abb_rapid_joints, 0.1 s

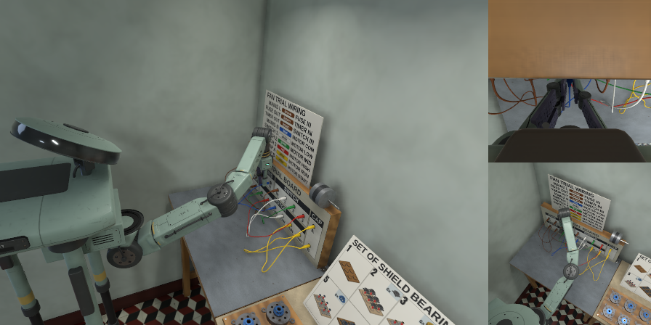R joints 13 111 -78 53 -85 106 -137, 852 171 178, 13 0 -99, 0 -100 0, 11. Torso joints 529. Base. Camera 242 -801 867, 41 79 -46, 90 -43 7
MoveAbsJ [12.5,110.8,-77.8,53.0,-85.3,106.2,-136.8], vmax, fine, tool0;
g_MoveTo 10.8;
Set_torso [529.2];
Set_base [0.0,0.0,0.0];

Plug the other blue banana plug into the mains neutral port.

MoveAbsJ [12.5,110.8,-78.2,53.2,-86.2,105.1,-137.0], vmax, fine, tool0;
g_MoveTo 0.9;
